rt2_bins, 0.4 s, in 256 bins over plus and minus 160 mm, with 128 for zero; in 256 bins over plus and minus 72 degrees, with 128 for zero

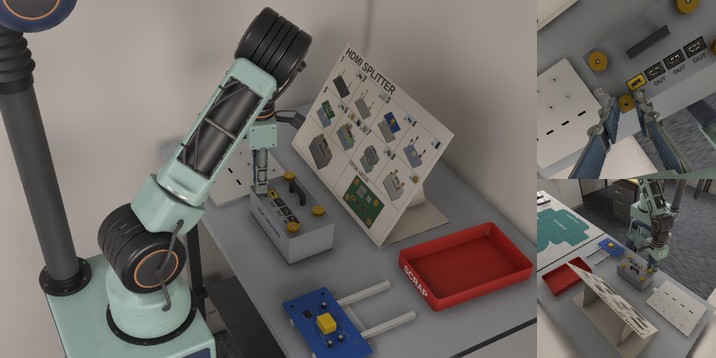R 384 314 961, 0 0 -100, -29 -96 0, 25. Base. Camera -137 -770 1970, 34 69 -64, 89 -45 0

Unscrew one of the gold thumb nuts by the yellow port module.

0 128 128 129 128 128 198 181 128 128 128
